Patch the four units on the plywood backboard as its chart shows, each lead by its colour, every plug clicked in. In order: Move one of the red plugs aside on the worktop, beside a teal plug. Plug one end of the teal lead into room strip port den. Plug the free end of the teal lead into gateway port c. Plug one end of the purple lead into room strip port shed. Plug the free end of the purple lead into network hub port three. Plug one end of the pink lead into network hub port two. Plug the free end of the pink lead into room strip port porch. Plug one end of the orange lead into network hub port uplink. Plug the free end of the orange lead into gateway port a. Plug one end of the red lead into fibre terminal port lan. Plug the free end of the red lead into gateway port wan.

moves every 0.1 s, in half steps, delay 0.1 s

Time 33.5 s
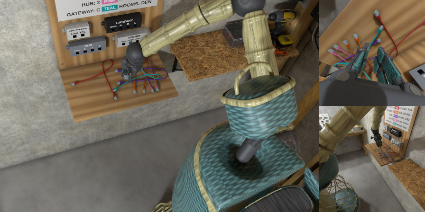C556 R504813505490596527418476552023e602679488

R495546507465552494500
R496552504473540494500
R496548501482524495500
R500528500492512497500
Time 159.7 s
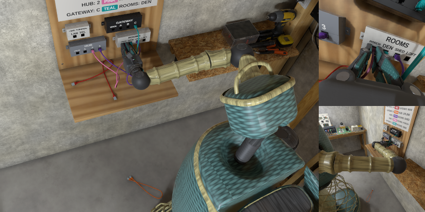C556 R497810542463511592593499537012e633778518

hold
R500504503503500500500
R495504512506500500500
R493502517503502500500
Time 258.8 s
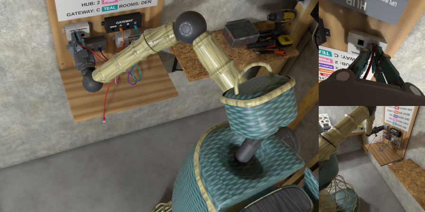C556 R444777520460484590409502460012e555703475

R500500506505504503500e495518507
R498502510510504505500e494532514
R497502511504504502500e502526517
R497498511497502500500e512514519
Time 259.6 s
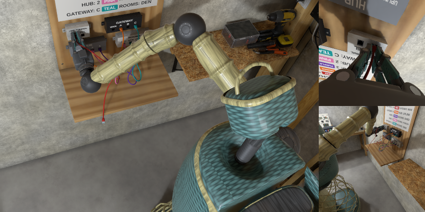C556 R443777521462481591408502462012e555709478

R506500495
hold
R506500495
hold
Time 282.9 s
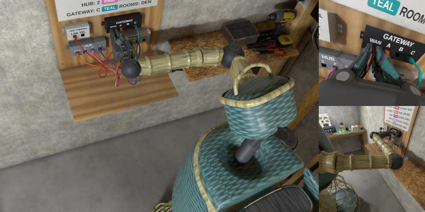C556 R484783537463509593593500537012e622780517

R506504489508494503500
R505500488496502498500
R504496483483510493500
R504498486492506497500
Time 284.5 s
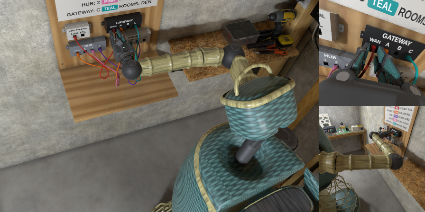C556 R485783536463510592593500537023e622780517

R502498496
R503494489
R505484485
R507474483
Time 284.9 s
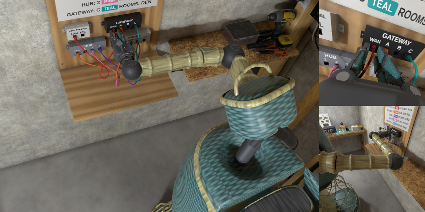C556 R485783535463510593593500537023e622780517

R510466478
R512464471
R515468463e499492501
R518474454e497498500
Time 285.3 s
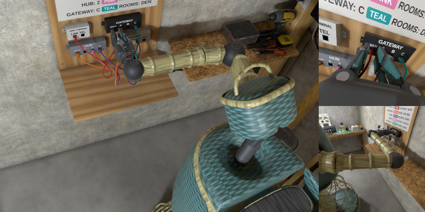C556 R487776530463510592593500537023e622777517

R520486450
R520496453
R512502468
hold
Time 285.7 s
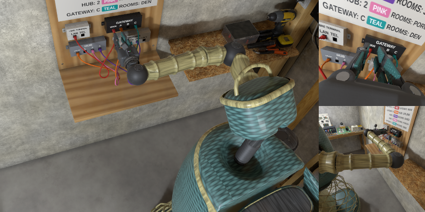C556 R492773520463510592593500537023e622777517

hold
R500500500
hold
hold
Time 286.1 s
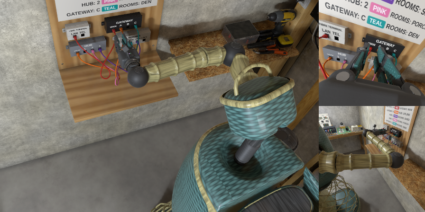C556 R492773518463510592593500537023e621777517

hold
hold
hold
hold
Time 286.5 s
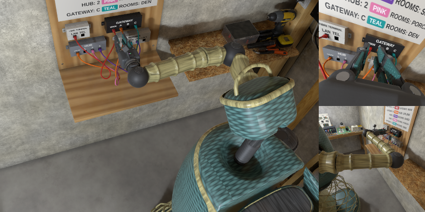C556 R492773518463510593593500537023e622777517

hold
hold
hold
hold
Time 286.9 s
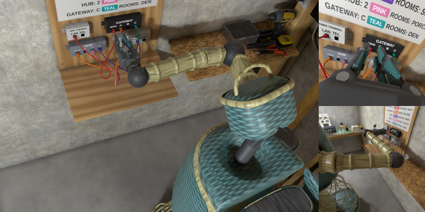C556 R492773518463510593593500537023e622777517

hold
hold
hold
R508490476500500500537
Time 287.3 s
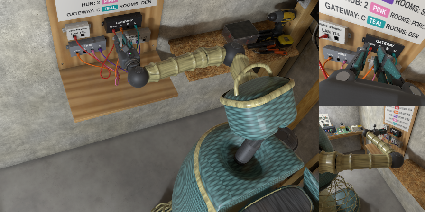C556 R492773518463510593593500537023e621777517

R518476451
R528464429
R533458417
R535458413
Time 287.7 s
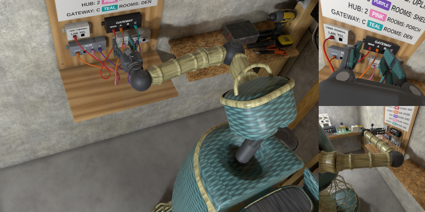C556 R496769509463509592593500537060e620775517

R533460417
R523470442
R510484467e484478501
R505490479500500500500e494426505
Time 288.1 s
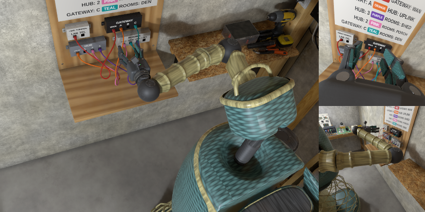C556 R502760492463509592593500537060e615771517

R505490479
R508488479
R506494489
hold
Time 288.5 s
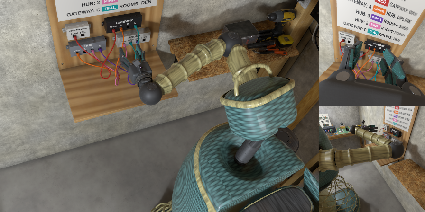C556 R504759488463509592593500538060e613761517

hold
hold
hold
hold
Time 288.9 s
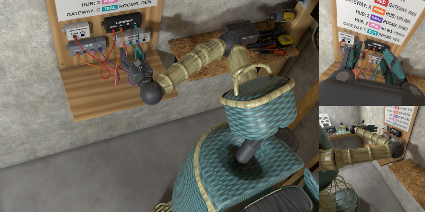C556 R504758488463509592593500537060e613761517

hold
hold
hold
hold
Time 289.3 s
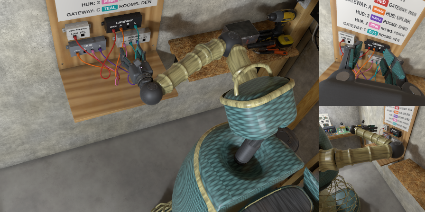C556 R504758488463509592593500537060e613761517

hold
hold
hold
hold
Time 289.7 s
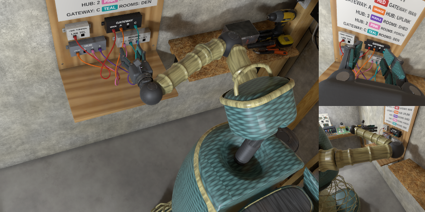C556 R504758488463509592593500537060e613761517

done
